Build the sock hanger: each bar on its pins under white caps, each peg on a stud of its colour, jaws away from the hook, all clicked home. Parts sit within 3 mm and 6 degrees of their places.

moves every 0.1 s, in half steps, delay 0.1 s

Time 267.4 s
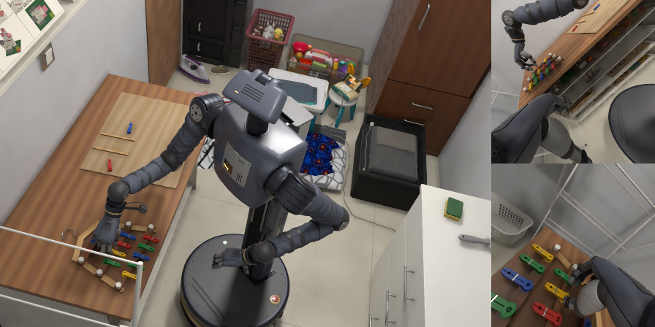C548 R423886491499600500468499405024t515527625i521566625m504566625r488548617l479539560e468862579 L533896476500600500594500466096t515512623i521394624m504394625r487393622l472396602e622847503

R495500606500508500500e529490586
R493500606501506498500e529484586
R492500607501506498500
R492500607500508500500
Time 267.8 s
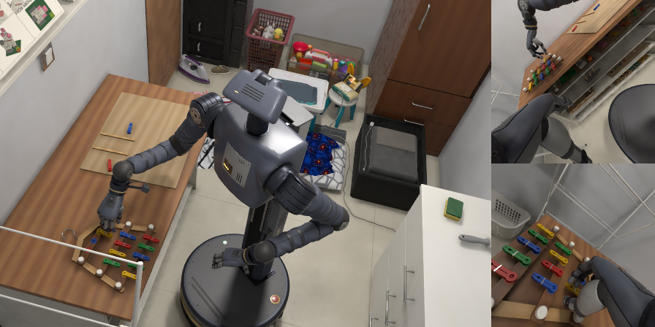C548 R421886512499600499464499407024t515527625i521566625m504566625r488548616l479539560e475859598 L533896476500600500594500466096t515512623i521394624m504394625r487393622l472396602e622847503

R493500606500508500500
R495500606503508499500
R495500606502508501500e546468563
R492500607500508500500e549468553
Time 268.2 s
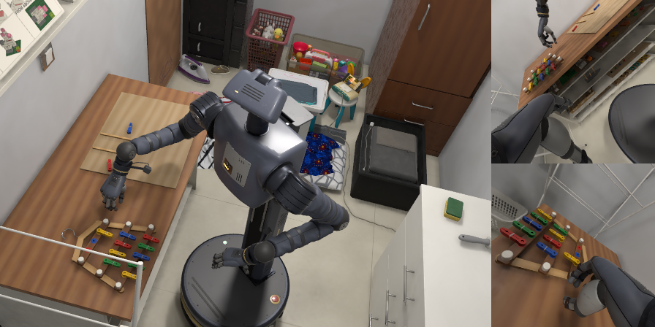C548 R419886536499600500458500409024t515527625i521566625m504566625r488548616l479539560e484851615 L533896476500600500594500466096t515512623i521394624m504394625r487393622l472396602e622847503

R492502607500508500500
R492502607500508500500
R493500606503508499500
R493500606503508499500
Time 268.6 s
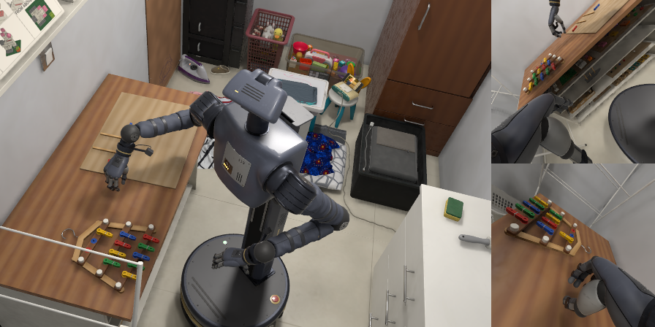C548 R417886559499600499453499412024t515527625i521566625m504566625r488548616l479539560e494844625 L533896476500600500594500466096t515512623i521394624m504394625r487393622l472396602e622847503

R492500607500508500500
R494500608500508500500
R494500608502508501500
R492502607503508499500
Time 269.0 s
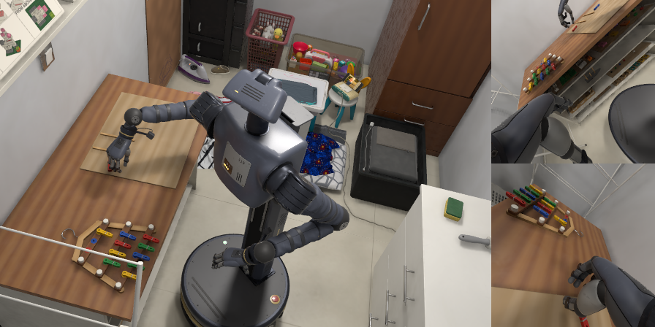C548 R416886583499600499447499415024t515527625i521566625m504566625r488548616l479539560e502838630 L533896476500600500594500466096t515512623i521394624m504394625r487393622l472396602e622847503

R493500606501508498500
R493500606500508500500
R492500607500508500500
R492500607502508501500
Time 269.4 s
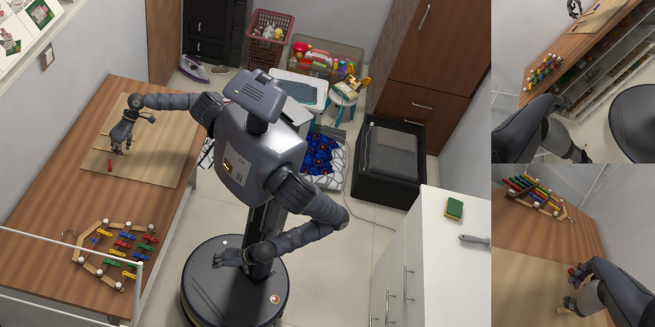C548 R414887607500600499442499418024t515527625i521566625m504566625r488548616l479539560e503835633 L533896476500600500594500466096t515512623i521394624m504394625r487393622l472396602e622847503

R493500606502508501500
R495500606501508498500
R494500608501508498500
R492500607502508501500
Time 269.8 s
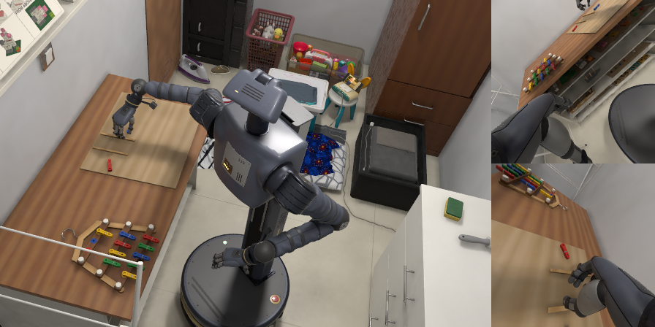C548 R412886631500600499437499422024t515527625i521566625m504566625r488548616l479539560e499832635 L533896476500600500594500466096t515512623i521394624m504394625r487393622l472396602e622847503

R493502606502508501500
R494506597502508501500
R494512585503508499500
R496518554
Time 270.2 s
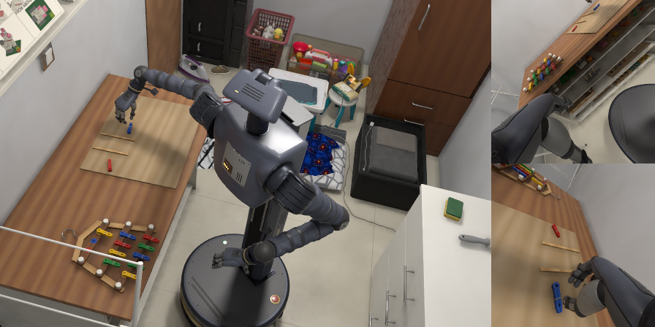C548 R410887653500600499433499426024t515527625i521566625m504566625r488548616l479539560e490828636 L533896476500600500594500466096t515512623i521394624m504394625r487393622l472396602e622847503

R498522523
hold
R502504501
R503502499500500500500
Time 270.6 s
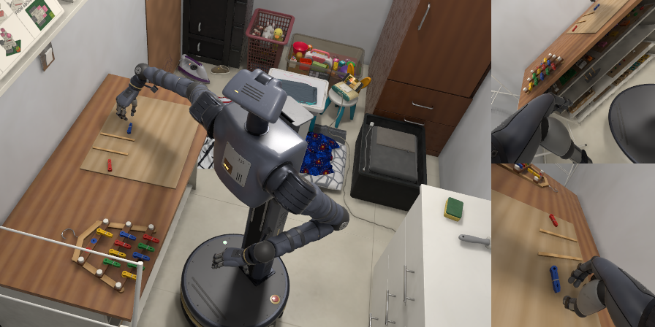C548 R410891658500600500432500427024t515527625i521566625m504566625r488548616l479539560e487828636 L533896476500600500594500466096t515512623i521394624m504394625r487393622l472396602e622847503

hold
hold
R498506499
R501516498
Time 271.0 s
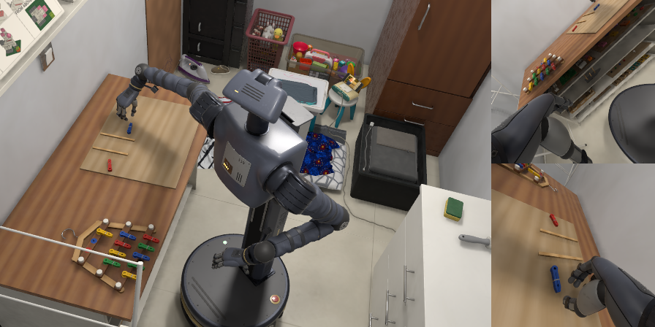C548 R410891658500600500432500427024t515527625i521566625m504566625r488548616l479539560e487829636 L533896476500600500594500466096t515512623i521394624m504394625r487393622l472396602e622847503

R501522498
R500526500
R500522500
R500516500
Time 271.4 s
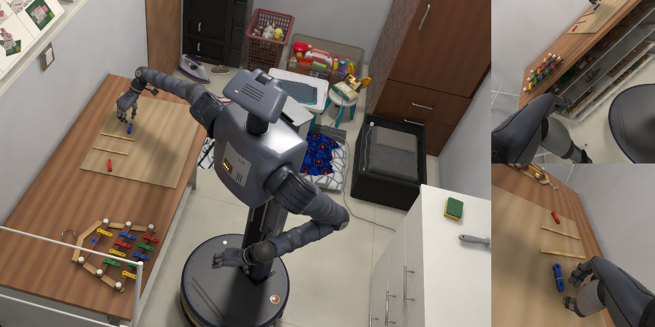C548 R410896658500600500432500427024t515527625i521566625m504566625r488548616l479539560e485830634 L533896476500600500594500466096t515512623i521394624m504394625r487393622l472396602e622847503

R502508501
R504500501
R513498505
R523500506
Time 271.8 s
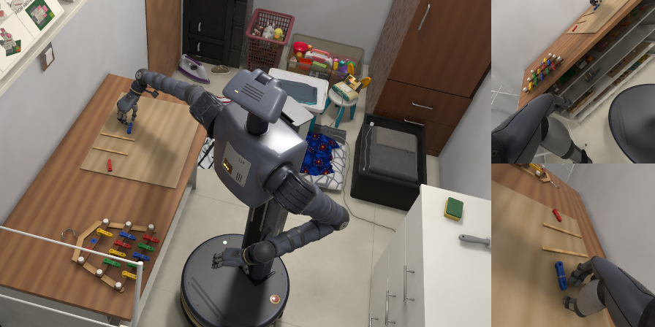C548 R411898658500600500432500427024t515527625i521566625m504566625r488548616l479539560e486831634 L533896476500600500594500466096t515512623i521394624m504394625r487393622l472396602e622847503

R528500504
R527500501
R527500497
R526500492
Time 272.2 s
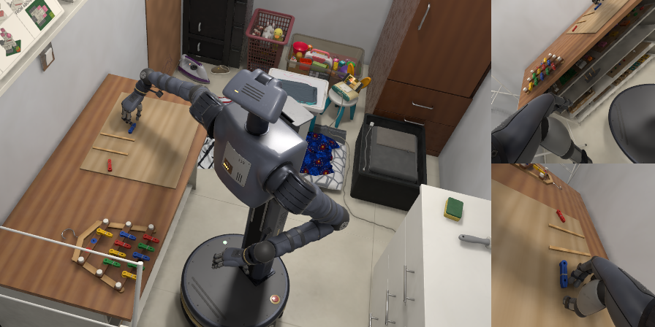C548 R417898659500600500432500427024t515527625i521566625m504566625r488548616l479539560e492832635 L533896476500600500594500466096t515512623i521394624m504394625r487393622l472396602e622847503

R525500488
R524498485
R520498479
R517500476
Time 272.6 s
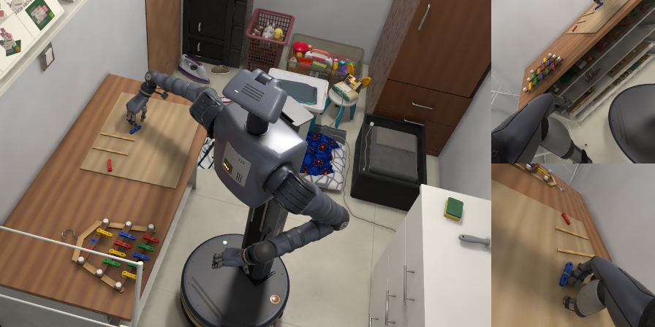C548 R422898655500600500432500427024t515527625i521566625m504566625r488548616l479539560e500833634 L533896476500600500594500466096t515512623i521394624m504394625r487393622l472396602e622847503

R514500473
R509498474
R503490484
R499480496500498500500
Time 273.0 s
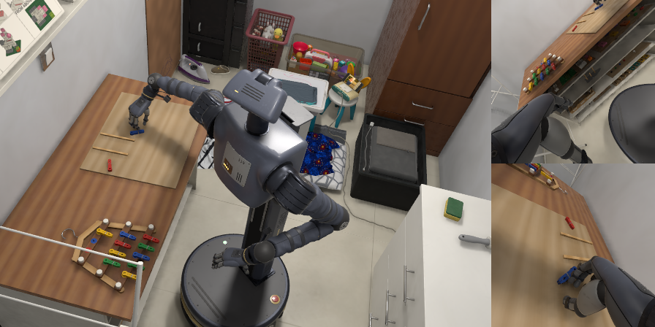C548 R425897650500600500432500427024t515527625i521566625m504566625r488548616l479539560e505834633 L533896476500600500594500466096t515512623i521394624m504394625r487393622l472396602e622847503

R496474499500486500500
R494472494500470500500e479476518
R492484487500454500500
R489498482500442500500
